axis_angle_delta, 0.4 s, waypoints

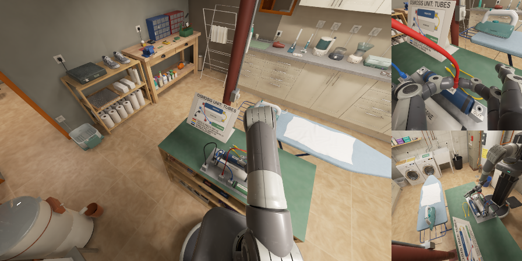R 583 12 148, 85 30 -44, 31 -95 -4, 6, tips 0 -18 157, 30 94 176, 0 12 159, -30 95 176. Base. Camera 13 181 997, 61 21 -76, 33 -95 0

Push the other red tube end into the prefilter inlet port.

position: 1.6 5.3 -0.6; rotation: 0.00 -0.07 1.00 25.9; gripper: 0.0; thumb: 0.0 1.6 -1.0; middle: 0.0 -2.2 -1.3; ring: 0.0 0.0 0.0
